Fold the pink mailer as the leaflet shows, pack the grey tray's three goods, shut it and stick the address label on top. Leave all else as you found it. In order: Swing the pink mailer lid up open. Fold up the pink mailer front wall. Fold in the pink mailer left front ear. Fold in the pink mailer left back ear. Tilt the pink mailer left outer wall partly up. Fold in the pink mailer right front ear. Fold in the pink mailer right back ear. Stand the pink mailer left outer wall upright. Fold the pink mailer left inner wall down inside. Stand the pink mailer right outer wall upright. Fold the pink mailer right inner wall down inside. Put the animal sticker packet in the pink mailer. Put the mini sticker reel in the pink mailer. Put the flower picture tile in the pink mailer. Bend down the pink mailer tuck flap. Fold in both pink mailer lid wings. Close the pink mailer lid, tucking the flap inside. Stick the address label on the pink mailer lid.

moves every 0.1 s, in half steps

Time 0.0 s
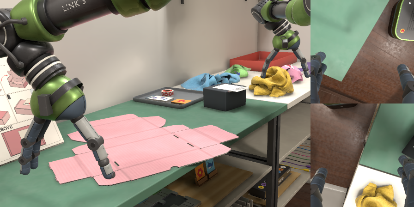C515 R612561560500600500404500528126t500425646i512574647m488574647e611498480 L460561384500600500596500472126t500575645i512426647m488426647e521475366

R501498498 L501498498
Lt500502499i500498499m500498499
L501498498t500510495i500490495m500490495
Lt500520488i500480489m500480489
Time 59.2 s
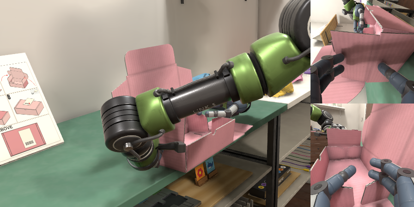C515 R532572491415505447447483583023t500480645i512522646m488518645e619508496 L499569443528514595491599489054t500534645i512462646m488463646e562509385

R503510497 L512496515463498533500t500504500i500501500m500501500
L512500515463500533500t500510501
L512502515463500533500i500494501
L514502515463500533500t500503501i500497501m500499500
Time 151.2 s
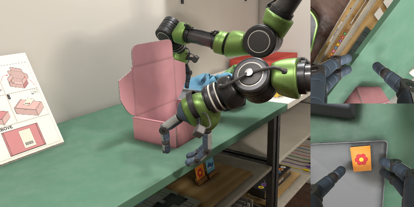C515 R521576587500600500440500420061t500460645i512538647m488539647e583527526 L509578433462588527410458510037t500528646i512473647m488473646e621517376

R504570501500496500500
R504558499
R502546499
R501528498
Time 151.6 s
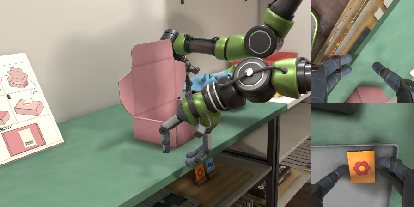C515 R521586587500600500441500419061t500460645i512538647m488539647e583528526 L509578433461588527410458510037t500528646i512473647m488473646e621517376

hold
Rt500504500i500496500m500496500
Rt500505500i500495500m500495500
hold
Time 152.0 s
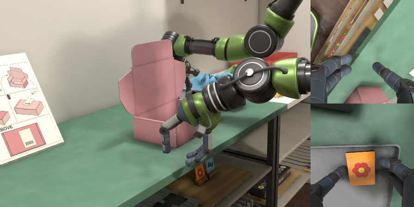C515 R521587587499600500441499419058t500462645i512537647m488537647e583528526 L509578433461588527410458510037t500528646i512473647m488473646e621517376

Rt500505500i500495500m500495500
Rt500505500i500495500m500495500
Rt500505500i500495500m500495500
Rt500505500i500495500m500495500
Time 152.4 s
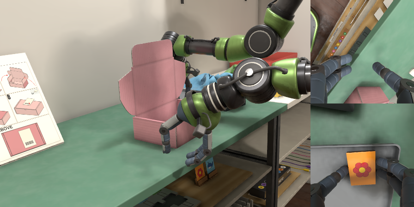C515 R521587587500600500441500419050t500466645i512533647m488533647e583528526 L509578433461588527410458510037t500528646i512473647m488473646e621517376

Rt500505500i500495500m500495500
Rt500505500i500495500m500495500
Rt500501500i500499500m500499500
R504508499t500505499i500497499m500497499
Rt500509498i500494499m500494499
Rt500512497i500492498m500491498
Ri500492499
Ri500491499
Rt500510498
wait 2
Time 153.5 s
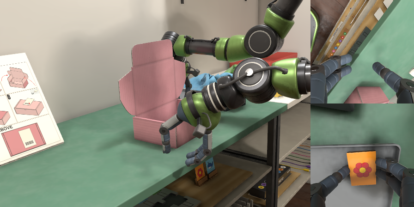C515 R521587587500600500441500419045t500469645i512532646m488531646e583528526 L509578433461588527410458510037t500528646i512473647m488473646e621517376

R504484499
R503460497
R505434495502492499500
R507418486504482501500
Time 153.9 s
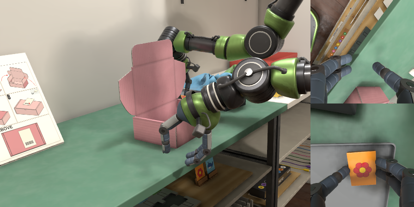C515 R521581587500600500443500418045t500469645i512531646m488531646e584528526 L509578434462588527410458510037t500528646i512473647m488473646e621517376

R521414463507466502500
R533418439509456504500
R550428423509450504500
R562440413509448502500
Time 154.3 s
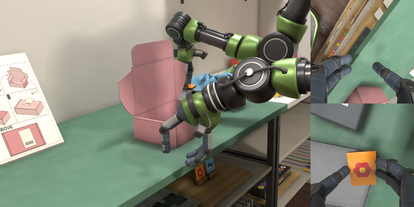C515 R527569578497600505463503407045t500469645i512531646m488531646e592533519 L509578433461588527410458510037t500528646i512473647m488473646e621517376

R566452408506450500500
R565464402504452499500
R553474397501454498500
R539482392501456496500
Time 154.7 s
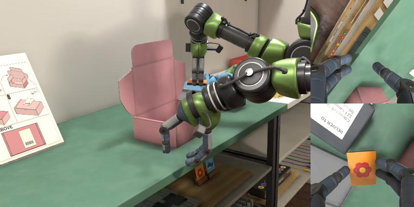C515 R536563562496600506489506401045t500469645i512531646m488531646e608539508 L509578433461588527410458510037t500528646i512473647m488473646e621517376

R519490387499458496500
R502496384497460497500
R487502381497464497500
R477506382497466495500
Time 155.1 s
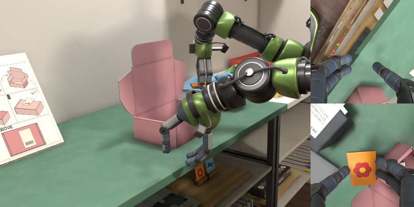C515 R536562543497600505511506401045t500469645i512531646m488531646e617540503 L509578433461588527410458510037t500528646i512473647m488473646e621517376

R468510387495470495500
R456510392495472497500
R444514399493476498500
R431516405495478497500
